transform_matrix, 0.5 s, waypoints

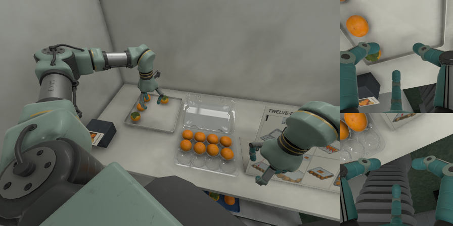R 426 -65 160, 0 0 -100, -50 -87 0, 59, tips 0 -38 139, 33 19 139, -32 19 139. L 456 477 136, 0 -1 -100, 62 -79 1, 66, tips 0 41 147, 36 -21 147, -35 -20 147. Base. Head 39 46. Camera 89 53 624, 54 43 -72, 62 -78 0
right matrix: 0.867 -0.498 0.000 0.426 -0.498 -0.867 0.004 -0.065 -0.002 -0.004 -1.000 0.160; gripper: 0.059; thumb: 0.000 -0.038 0.139; index: 0.033 0.019 0.139; middle: -0.032 0.019 0.139
left matrix: 0.788 0.616 0.002 0.456 0.616 -0.788 -0.008 0.477 -0.003 0.008 -1.000 0.136; gripper: 0.066; thumb: 0.000 0.041 0.147; index: 0.036 -0.021 0.147; middle: -0.035 -0.020 0.147
base: 0.000 0.000 0.000
head: 0.674 0.799

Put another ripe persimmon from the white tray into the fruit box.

right matrix: 0.867 -0.498 0.000 0.426 -0.498 -0.867 0.005 -0.065 -0.002 -0.004 -1.000 0.160; index: 0.032 0.019 0.140; middle: -0.033 0.018 0.139
left matrix: 0.863 0.506 0.007 0.470 0.506 -0.863 0.000 0.577 0.006 0.003 -1.000 0.110; thumb: 0.000 0.040 0.147; index: 0.035 -0.020 0.147; middle: -0.036 -0.020 0.147
head: 0.673 0.798
